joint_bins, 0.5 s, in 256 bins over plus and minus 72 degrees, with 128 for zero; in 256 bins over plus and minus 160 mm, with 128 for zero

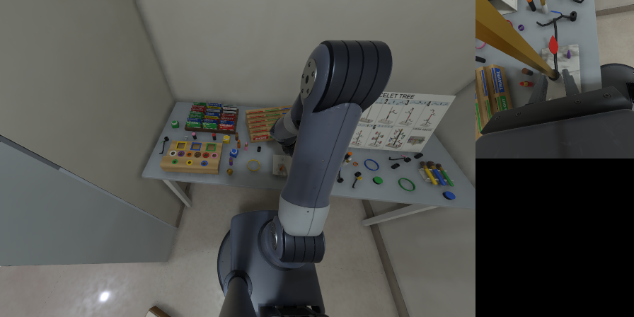R joints 2 35 111 -57 46 128, 422 -146 131, 5 -60 -80, -100 -9 0, 33. Torso joints 510. Base. Camera 11 153 742, 54 -1 -84, -1 -100 0

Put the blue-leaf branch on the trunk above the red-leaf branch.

121 100 135 141 139 104 76 128 128 128 128
